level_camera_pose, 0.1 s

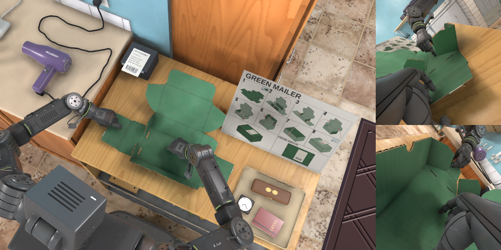R -16 1438 424, 4 99 11, -85 -2 52, 56, tips 14 -10 102, 13 82 106, 5 36 62, -8 34 55, -18 33 50. L -278 1441 531, 24 97 -6, -94 24 23, 30, tips 13 -10 91, 13 -69 91, 5 -37 62, -8 -34 55, -18 -33 50. Base. Camera 2230, 2 94 35, 100 -2 0
R496859356504599511415498552056t500500500i500500500m500500500r500500500l500500500 L431860383524597494406524523030t500500500i500500500m500500500r500500500l500500500 B500500500

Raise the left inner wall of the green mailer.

R496862356505599509415500552041t502503500i502494502l501500500 L431861383523597494406524523030t500500499m500500499l500500499
